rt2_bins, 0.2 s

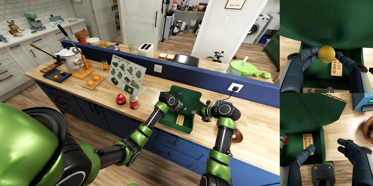R 673 -149 1049, 38 1 -93, 1 -100 -1, 59, tips 0 -38 146, 12 37 146, -12 38 147. L 703 8 1040, 57 1 -82, 2 -100 0, 36, tips 0 28 145, 12 -24 146, -12 -25 147. Base. Head 25 45. Camera 110 32 1718, 64 30 -71, 42 -91 0

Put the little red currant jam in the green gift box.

0 128 127 128 128 128 128 136 128 128 128 128 128 128 128 128 128 128 127 104 128 128 128 212 128 128 128 128 128 128 128 128 128 128 128 128 128 128
